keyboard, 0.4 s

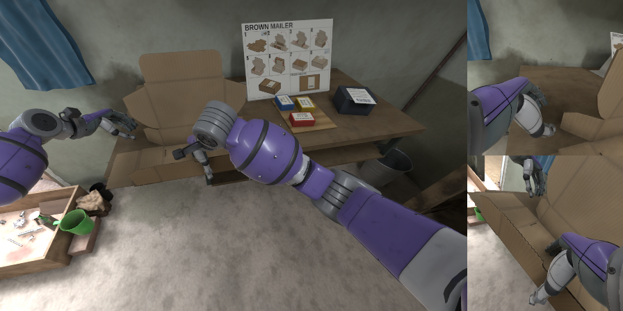R -94 405 336, 3 100 -5, -52 6 85, 92, tips 16 -5 124, 21 103 125, 4 101 126, -13 104 122. L -341 376 459, 60 76 24, 27 9 -96, 42, tips 15 -18 124, 21 -75 125, 4 -76 125, -13 -76 122. Base. Camera 1246, 0 74 67, 100 0 0

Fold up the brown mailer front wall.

R> z4 middle 0 1 -1 L> d36 f7 w41 k3 e1 l6
